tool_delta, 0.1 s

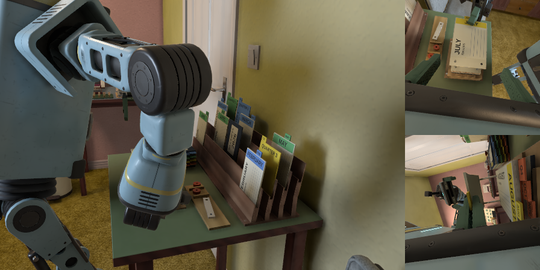R -120 332 760, -3 -7 100, -2 100 7, 3. L -173 245 935, 15 67 -73, -98 0 -20, 110. Base. Camera 470, 1 31 95, 100 -2 0

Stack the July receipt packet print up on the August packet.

R499503499500500500497 L500500500500500500500 B500500500
